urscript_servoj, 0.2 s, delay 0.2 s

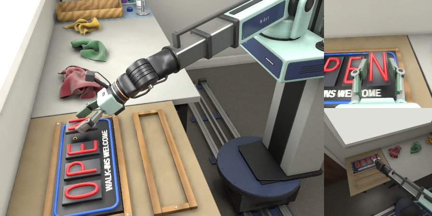R joints -25 81 89 95 143 35 47, 814 272 868, 82 1 -57, 0 -100 -1, 55. Torso joints 604. Camera 718 991 1398, -16 -80 -58, -98 21 -1
servoj([-0.4383, 1.4209, 0.089, 0.095, 2.4919, 0.6040, 0.8249])
rq_move(109)
set_torso([0.604])

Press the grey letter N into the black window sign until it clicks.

servoj([-0.4359, 1.4027, 0.091, 0.096, 2.4760, 0.5891, 0.8431])
rq_move(143)
